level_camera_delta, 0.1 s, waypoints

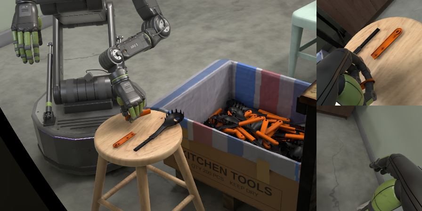R -404 610 1333, -1 100 0, 8 0 -100, 96, tips 15 -12 123, 21 106 124, 4 106 125, -13 107 122, -28 104 102. L -159 920 1386, 2 100 -5, -58 5 81, 0, tips 18 -38 106, 20 -49 107, 6 -44 65, -10 -42 59, -22 -41 53. Camera 1379, -4 53 85, 100 7 0

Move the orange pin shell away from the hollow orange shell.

R500500500500500499500 L465493491491513495500t501498499i500502498m500500500r500500500l501500500
